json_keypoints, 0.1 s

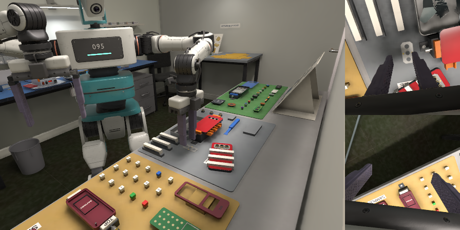R 521 -131 190, 0 0 -100, 0 100 0, 128. L 543 257 46, 0 0 -100, -52 86 0, 41. Camera 1133 40 417, -88 25 -40, 29 96 -5
{"right": {"points": [521.3, -130.8, 310.4, 521.3, -204.8, 190.4, 521.3, -56.8, 190.4]}, "left": {"points": [542.4, 257.3, 166.3, 527.2, 283.5, 46.2, 558.7, 231.4, 46.3]}}

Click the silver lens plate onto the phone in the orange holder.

{"left": {"points": [538.7, 264.0, 172.3, 532.2, 275.7, 52.3, 546.1, 252.6, 52.3]}}
